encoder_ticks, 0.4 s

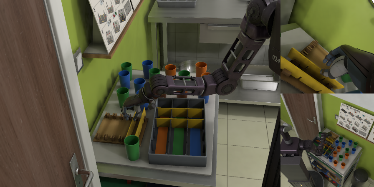R joints 12 12 12 91 -10 -65 28, 513 -353 87, 10 -7 -99, 78 -61 12, 16, tips 12 25 105, 20 54 105, 5 54 105, -8 33 56, -17 33 50. Torso joints 851. Base. Camera 853 617 934, -30 -76 -58, -91 42 -7
2179,2185,2182,3084,1932,1309,2368,16,12,25,105,20,54,105,5,54,105,-8,33,56,-17,33,50,851,0,0,2048

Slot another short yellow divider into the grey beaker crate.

2172,2182,2182,3065,1927,1334,2372,7,12,31,105,20,49,105,5,50,106,-8,33,56,-17,33,50,851,0,0,2048
